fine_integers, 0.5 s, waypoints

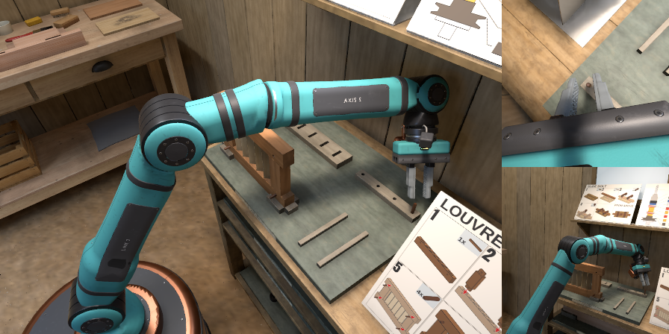R 826 -362 112, -33 -46 -82, -82 58 0, 24. Base. Camera 246 -649 771, 33 64 -70, 84 -54 -9
82577,-36151,11231,11903,-22891,3669,2352,0,0,0

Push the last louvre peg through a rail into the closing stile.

82642,-36016,8459,11854,-22848,3770,2352,14,1,0
